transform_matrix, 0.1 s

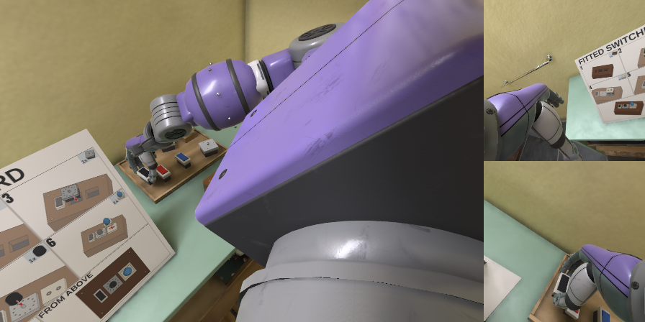R 485 -410 56, 7 11 -99, 94 -33 3, 40, tips 16 19 124, 23 74 125, 6 74 125, -10 40 61. L 420 192 265, 0 0 -100, -100 0 0, 96, tips 15 12 123, 21 -106 124, 4 -106 125, -13 -107 122. Base. Head -73 44. Camera 122 -79 502, 21 -69 -69, -95 -30 0
right matrix: 0.323 0.944 0.071 0.485 0.938 -0.329 0.111 -0.410 0.128 0.030 -0.991 0.056; gripper: 0.040; thumb: 0.016 0.019 0.124; index: 0.023 0.074 0.125; middle: 0.006 0.074 0.125; ring: -0.010 0.040 0.061
left matrix: 0.000 -1.000 0.000 0.420 -1.000 0.000 0.000 0.192 0.000 0.000 -1.000 0.265; gripper: 0.096; thumb: 0.015 0.012 0.123; index: 0.021 -0.106 0.124; middle: 0.004 -0.106 0.125; ring: -0.013 -0.107 0.122
base: 0.000 0.000 0.000
head: -1.269 0.761

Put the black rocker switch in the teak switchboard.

right matrix: 0.323 0.944 0.069 0.485 0.938 -0.329 0.111 -0.410 0.127 0.029 -0.991 0.106; gripper: 0.025; thumb: 0.019 0.056 0.111; index: 0.021 0.054 0.120; middle: 0.005 0.055 0.118; ring: -0.010 0.041 0.059
left matrix: 0.000 -1.000 0.000 0.420 -1.000 0.000 0.000 0.193 0.000 0.000 -1.000 0.265
head: -1.267 0.761
